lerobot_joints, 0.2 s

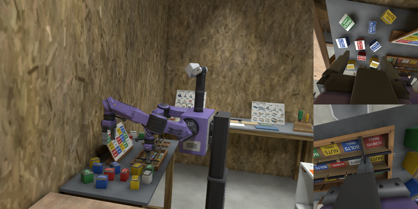R joints 97 -10 77 91 -56 -90 -61, 327 157 33, 0 0 -100, -12 99 -1, 4. L joints 142 69 49 96 -32 -120 66, 480 412 220, 0 0 -100, 6 -100 0, 94. Torso joints 738. Base. Camera -260 1718 682, 33 -93 -16, -94 -34 5
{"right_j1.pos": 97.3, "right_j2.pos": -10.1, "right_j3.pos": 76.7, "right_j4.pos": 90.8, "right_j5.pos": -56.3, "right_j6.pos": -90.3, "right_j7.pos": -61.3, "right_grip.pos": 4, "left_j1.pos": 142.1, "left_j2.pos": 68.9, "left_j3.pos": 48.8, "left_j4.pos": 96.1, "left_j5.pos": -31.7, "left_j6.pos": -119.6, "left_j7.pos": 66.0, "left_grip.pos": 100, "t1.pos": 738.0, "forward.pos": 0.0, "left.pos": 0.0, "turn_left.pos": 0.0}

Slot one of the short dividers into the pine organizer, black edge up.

{"right_j1.pos": 97.3, "right_j2.pos": -10.2, "right_j3.pos": 76.7, "right_j4.pos": 90.7, "right_j5.pos": -56.3, "right_j6.pos": -90.3, "right_j7.pos": -61.4, "right_grip.pos": 21, "left_j1.pos": 142.1, "left_j2.pos": 68.9, "left_j3.pos": 48.8, "left_j4.pos": 96.1, "left_j5.pos": -31.7, "left_j6.pos": -119.6, "left_j7.pos": 66.1, "left_grip.pos": 100, "t1.pos": 738.1, "forward.pos": 0.0, "left.pos": 0.0, "turn_left.pos": 0.0}
